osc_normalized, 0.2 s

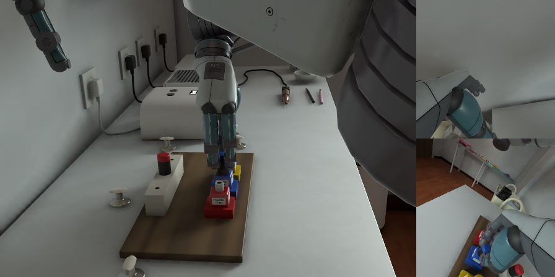R 514 -200 85, 1 3 -100, 37 93 3, 13, tips 19 41 152, 34 73 154, 9 75 154. L 819 -22 309, 0 0 -100, -100 0 0, 119, tips 22 14 152, 30 -130 154, 6 -130 154. Camera 702 543 408, -20 -91 -35, -97 23 -4

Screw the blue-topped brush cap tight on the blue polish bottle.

[0.000, 0.001, 0.008, 0.000, 0.000, 0.000, 0.77, -0.019, -0.044, 0.010, 0.003, 0.022, 0.007, 0.000, 0.032, 0.010, 0.000, 0.001, 0.000, 0.000, 0.000, 0.000, -1.00, 0.000, 0.000, 0.000, 0.000, 0.000, 0.000, 0.000, 0.000, 0.000]
